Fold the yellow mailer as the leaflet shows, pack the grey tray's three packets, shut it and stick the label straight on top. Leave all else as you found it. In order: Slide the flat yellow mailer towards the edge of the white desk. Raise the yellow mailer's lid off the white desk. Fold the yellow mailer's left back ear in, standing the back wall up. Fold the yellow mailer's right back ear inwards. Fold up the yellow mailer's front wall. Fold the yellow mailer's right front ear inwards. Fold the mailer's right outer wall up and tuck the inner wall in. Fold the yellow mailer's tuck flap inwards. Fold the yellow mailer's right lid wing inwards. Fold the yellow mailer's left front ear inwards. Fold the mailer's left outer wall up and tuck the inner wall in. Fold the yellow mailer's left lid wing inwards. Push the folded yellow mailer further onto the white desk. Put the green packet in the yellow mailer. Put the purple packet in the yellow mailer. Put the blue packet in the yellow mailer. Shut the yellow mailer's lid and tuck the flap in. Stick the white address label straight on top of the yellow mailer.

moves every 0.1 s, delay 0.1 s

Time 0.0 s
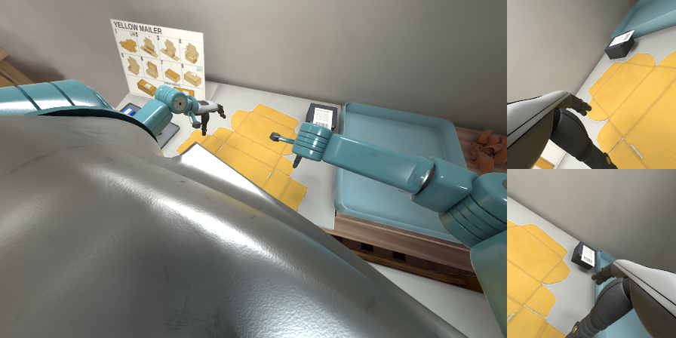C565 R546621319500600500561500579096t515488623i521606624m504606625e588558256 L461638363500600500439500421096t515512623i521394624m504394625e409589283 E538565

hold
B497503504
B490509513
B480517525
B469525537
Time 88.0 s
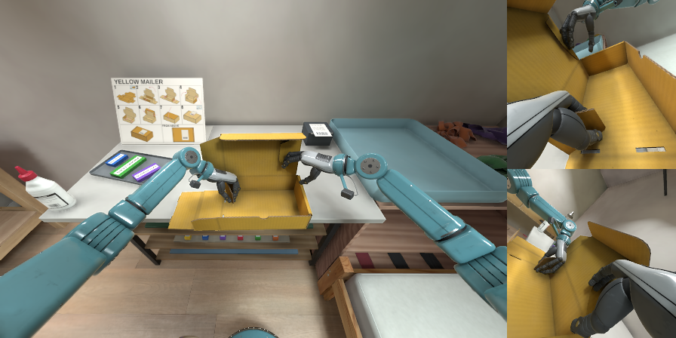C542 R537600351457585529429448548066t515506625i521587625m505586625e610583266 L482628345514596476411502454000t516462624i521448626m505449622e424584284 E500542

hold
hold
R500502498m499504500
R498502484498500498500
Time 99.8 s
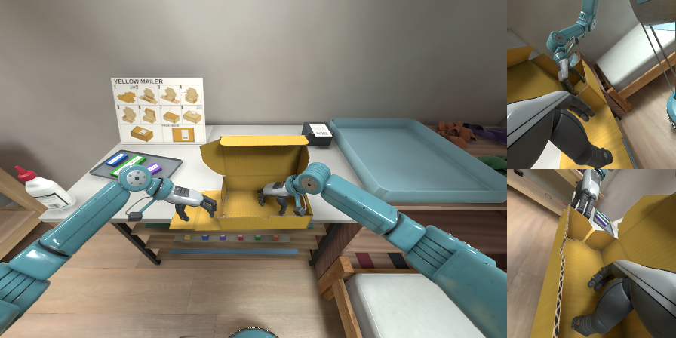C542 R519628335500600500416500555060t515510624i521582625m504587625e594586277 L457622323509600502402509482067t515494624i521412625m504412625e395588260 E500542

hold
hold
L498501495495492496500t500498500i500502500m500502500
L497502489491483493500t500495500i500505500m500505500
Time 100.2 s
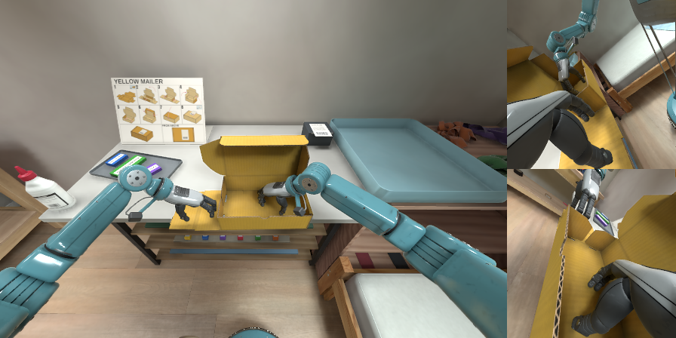C542 R519628335500600500416500555060t516510624i521582625m504587625e594586277 L457622322511599500403510478066t515494624i521413625m504413625e397591258 E500542

L496503486490480491500
L497502487490480491500t500495500i500505500m500505500
L498502488489480491500t500496500i500504500m500504500
L498502488489481490500t500496500m500501500
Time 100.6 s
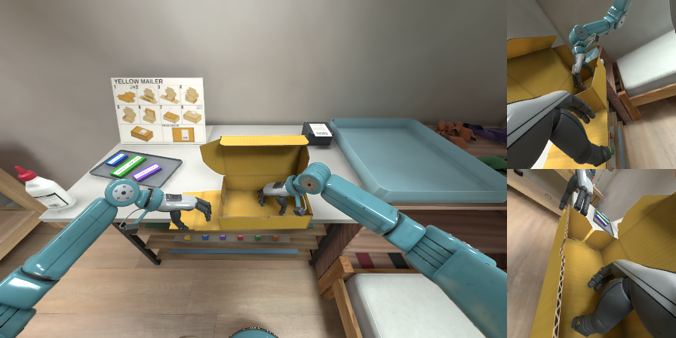C542 R519628335500600500416500555060t516510624i521583625m504587625e594586277 L457623316523597491414516452055t516489624i521418625m505418625e394593250 E500542

L498502488490481490500t500488499i500508499m500504499
L499502489491481490500t500499500i500501500m500501500
L500502490491481489500e499507471
L500502490491481489500e501507470
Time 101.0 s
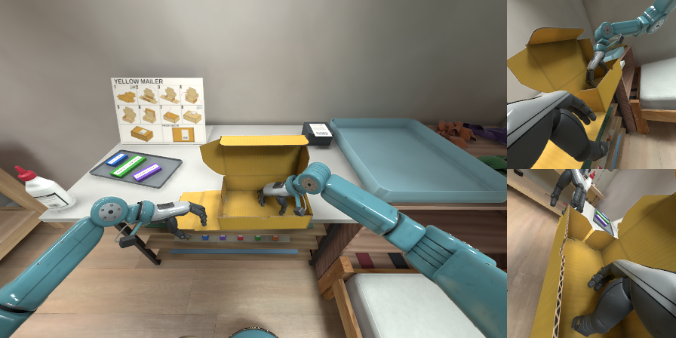C542 R519628335500600500416500555060t516510624i521583625m504587625e594586277 L456623311540591487434519428045t516482624i521423625m505421625e391594238 E500542

L500502490491481489500
L500501491491481488500
L501502492491482488500
L501502492492482488500
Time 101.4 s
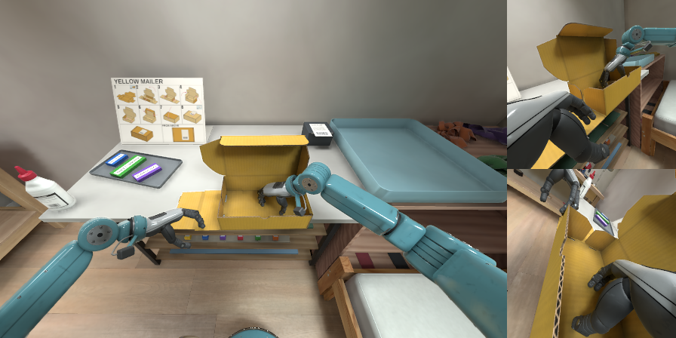C542 R519628335500600500416500555060t516510624i521583625m504587625e594586277 L457623307559580490460518410050t515485624i521421625m505420625e392597226 E500542

L501501493492481488500
L502502493492481487500
L503505494493482487500
L503509494493481487500
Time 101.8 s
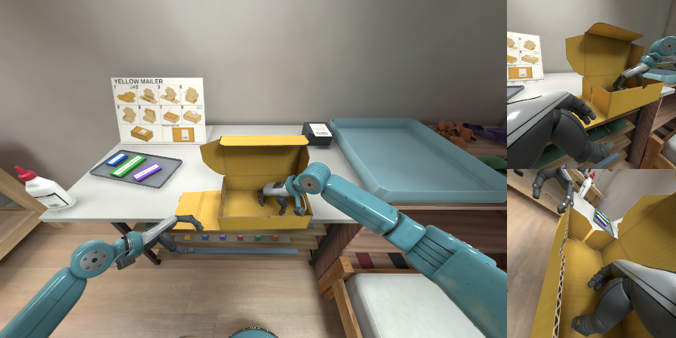C542 R519628335500600500416500555060t516510624i521583625m504587625e594586277 L459623303576565501492510401050t515485624i521421625m505420625e398601210 E500542

L503515495493480486500
L503521495493481486500
L502525497495482487500e535509474
L503526500496484487500e532508481
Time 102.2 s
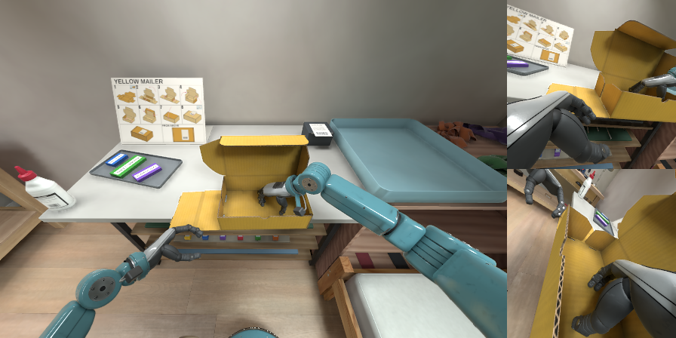C542 R519628335500600500416500555060t516510624i521583625m504587625e594586277 L460629302584552516518501402050t515485624i521421625m505420625e408604201 E500542

L503526507498488489500e523508495
L502523516500491492500
L500514522501495496500
L500505523
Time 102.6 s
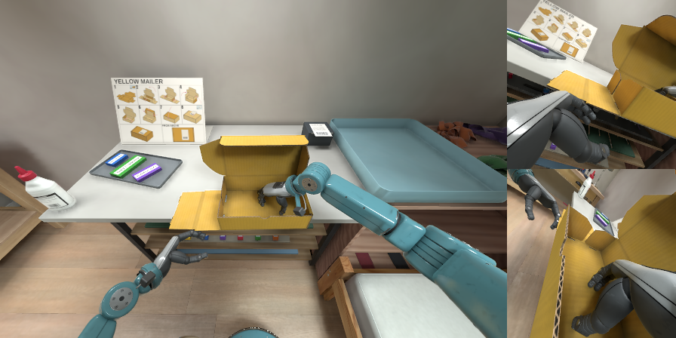C542 R519628335500600500416500555060t516510624i521583625m504587625e594586277 L461639307587539530534495406050t515486624i521421625m505420625e418608200 E500542

L500501515500500500500
L500500506
hold
hold
hold
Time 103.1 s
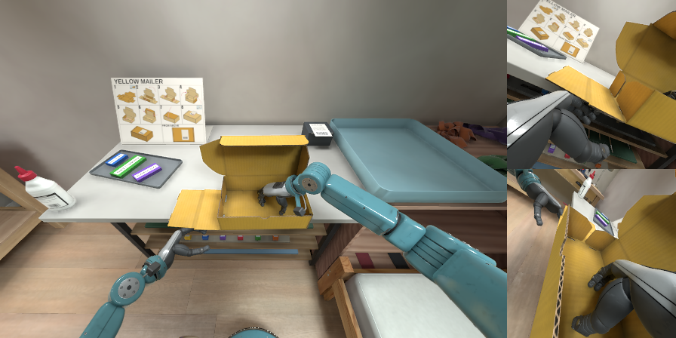C542 R519628335500600500416500555060t516510624i521583625m504587625e594586277 L461639311587539530535495406050t515486624i521421625m505420625e419610203 E500542

Li500499500
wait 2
L499485501502500503500
L498470501503500506500
L500468501505500510500
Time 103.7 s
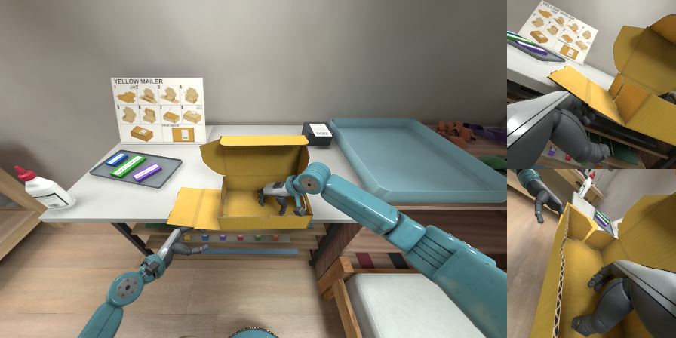C542 R519628335500600500416500555060t516510624i521583625m504587625e594586277 L460633311585542531535499406050t515486624i521420625m505420625e419609202 E500542

L503474501506499513500
L507479501508499516500
L510481501508499519500e515502496
L512480500509499521500e511502497
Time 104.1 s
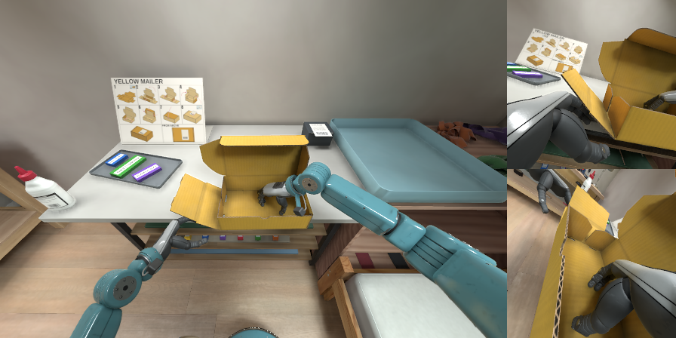C542 R519628335500600500416500555060t516510624i521583625m504587625e594586277 L462624311574557537534516407050t515486624i521420625m505420625e426611200 E500542

L512479500509498521500e510502499
L515481505506498515500e510505507
L518483511503499507500i500501500e509506516
L518486516502500502500i501500500e506507522
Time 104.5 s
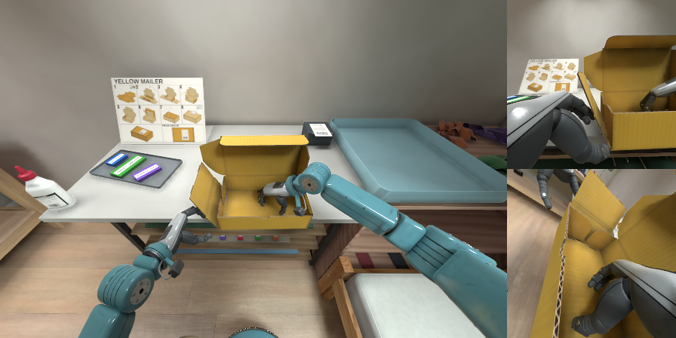C542 R519628335500600500416500555060t515509624i521583625m504587625e594586277 L467617313559567544531531410050t515486624i521421625m505420625e430612200 E500542

L516488517503499502500e504506521
L511490510509496505500i501499500e506502505
L507489502517494509500e509498487
L506490497520497511500e503496483
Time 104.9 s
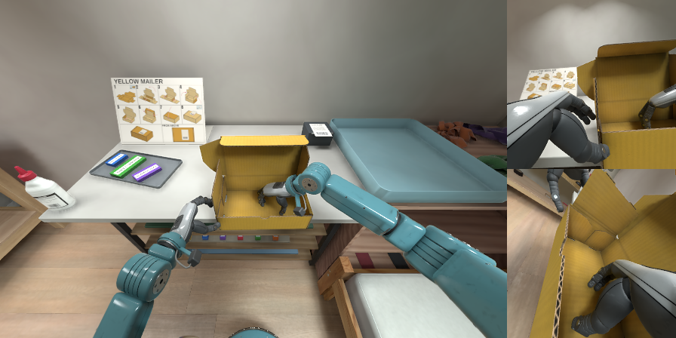C542 R519628335500600500416500555060t516509624i521582625m504587625e594586277 L472611318552565556533545417050t515486624i521421625m505420625e433613205 E500542

L507491497518501512500e497497489
L507494499512506513500
L508497500506510515500
L509500502504513517500e463497522
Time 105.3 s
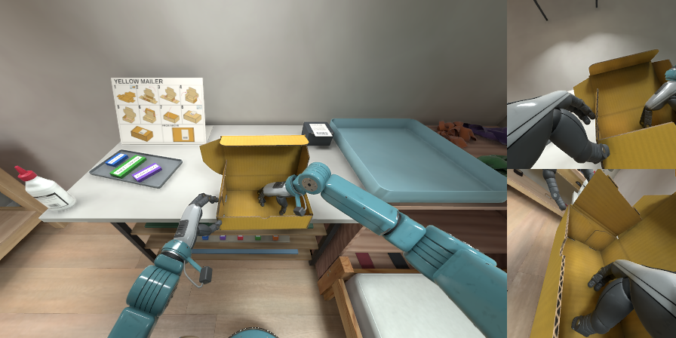C542 R519628335500600500416500555060t515509624i521582625m504587625e594586277 L475608317544562565517565426051t515486624i521420625m505420625e428612205 E500542

L509503502503516517500e454493529
L508505502501519516500e445487537
L507506502499520515500i501502500e442479544
L506506502498521514500i501503500e444472549
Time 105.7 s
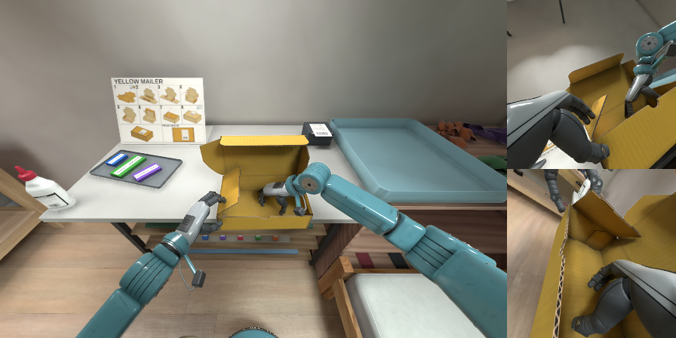C542 R519628335500600500416500555061t515509624i521582625m504587625e594586277 L478609317543569558487568428051t515486624i521419625m505420625e413610214 E500542

L505506502496520514500
L504506503493519515500i501504500
L504506503490517516500m500501500
L503508504488513518500
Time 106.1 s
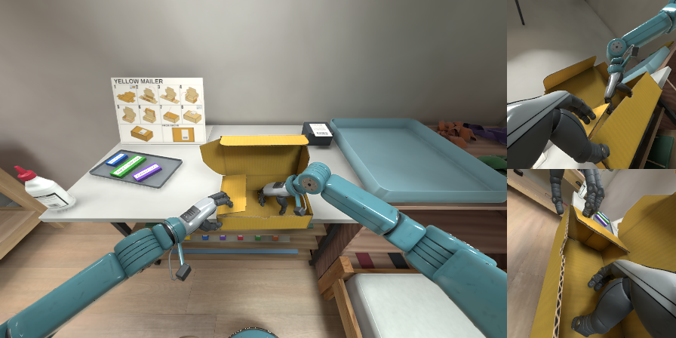C542 R519628335500600500416500555061t515509624i521582625m504587625e594586277 L480611317539584538450554433050t516486624i522422625m504419625e390593241 E500542

L503510503488509519500i500499500m500502500
L501510502485502518500
L499509502483497516500
L496509503485501514500i499499500m500503500
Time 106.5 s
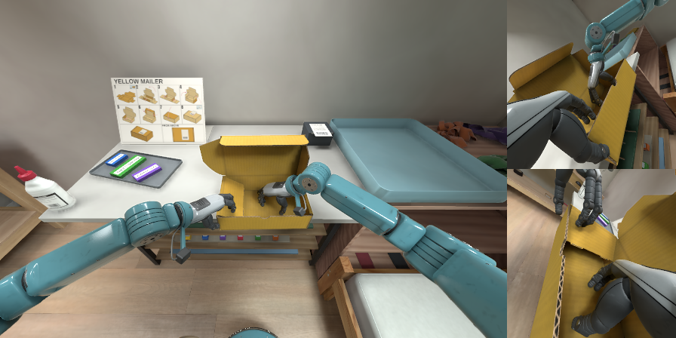C542 R519628335500600500416500555061t515509624i521583625m504587625e594586277 L479615317520596521436529429051t516486624i522421625m504419625e390587253 E500542

L493509504490509513500m499504500
L493507505494516509500
L495504505497520505500m499505500
L497502506499523503500
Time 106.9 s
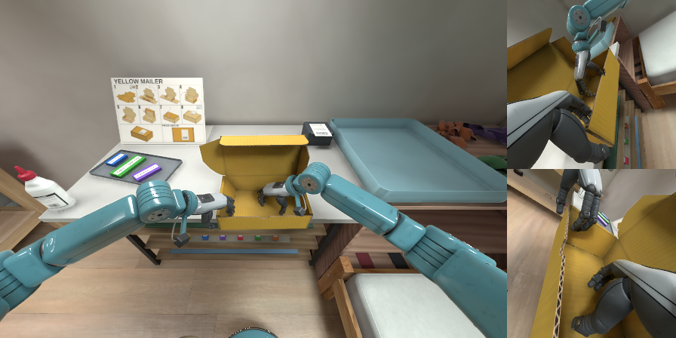C542 R519628335500600500416500555061t516509624i521583625m504587625e594586277 L477618317506600507423509437050t516486624i521421625m504420625e393583263 E500542

L499502507499525501500
L501501508499525500500
L503500507499525500500
L505500508499525500500m501501500
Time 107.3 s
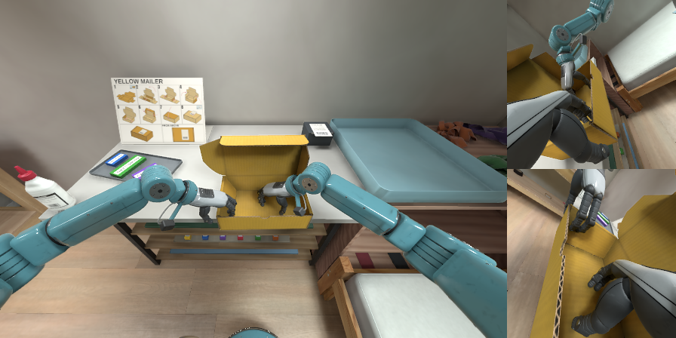C542 R519628335500600500416500555061t515509624i521583625m504587625e594586277 L476618319506600503405507469049t516486624i521421625m504423625e393578268 E500542

L506499508499523499500m501500500
L504499506499514499500
L502500503500505500500m500499500
hold
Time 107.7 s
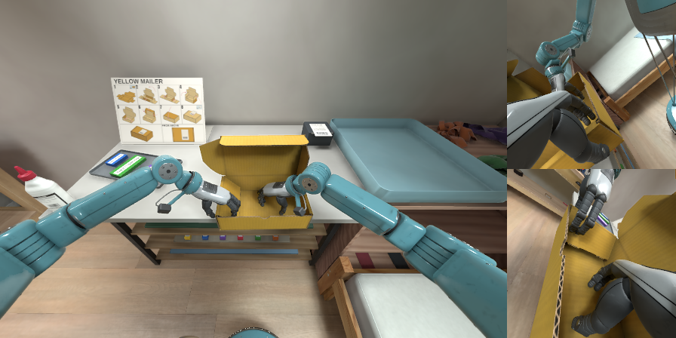C542 R519628335500600500416500555061t516509624i521583625m504587625e594586277 L478617321507600500400507495049t516486624i521421625m504423625e399577275 E500542

Lm500498501
hold
Lt500495500i500505500m499500500
L501502501m500501500
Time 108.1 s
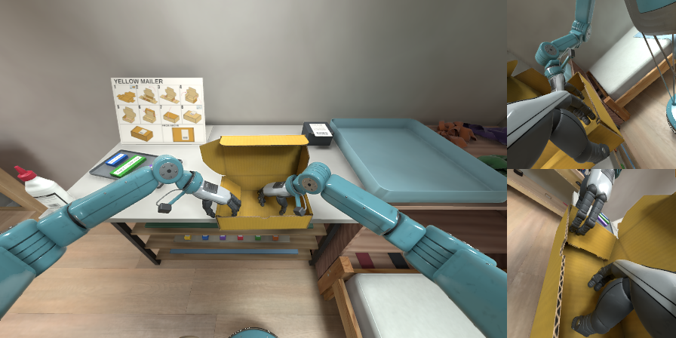C542 R519628335500600500416500555061t516509624i521583625m504587625e594586277 L478617321507600501400507495049t516485624i521421625m504421626e399577275 E500542

L501503501i500505500
L501503501499500501500t499496500i500499500
L501503501499500502500t499496500
L501503501500500502500t500496500
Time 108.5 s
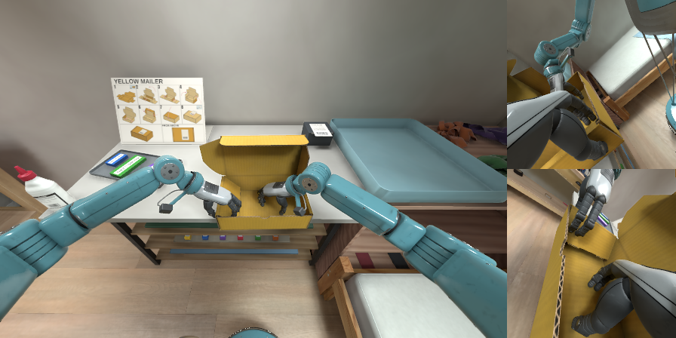C542 R519628335500600500416500555061t516509624i521583625m504587625e594586277 L479618321506600500400506495043t515480625i521424625m504422626e399577275 E500542

L500504501500500502500t500495499i500506499m500503499
L499504501500500502500t501483496i500515498m500508498
L499505501500500503500t503471491i500522495m500512497
L499505501500500504500t503469489i499521494m500510497
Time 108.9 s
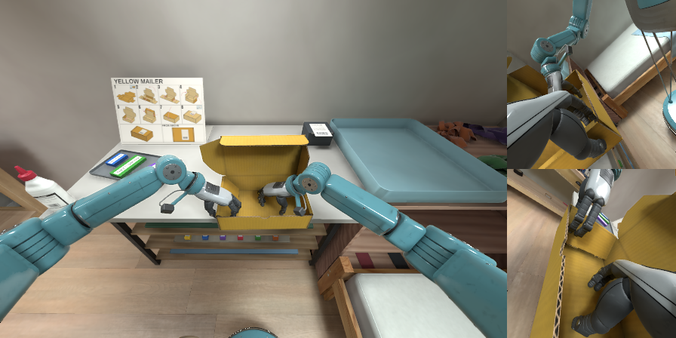C542 R519628335500600500416500555061t515509624i521583625m504587625e594586277 L478619321503600500400503495032t515475624i521429625m504427624e400577275 E500542

L501504501499500503500t503470489i499518494m500509498
L502504501499500502500t503473490i499516495m500507499
L500506501m500505499
L499507501t503473489
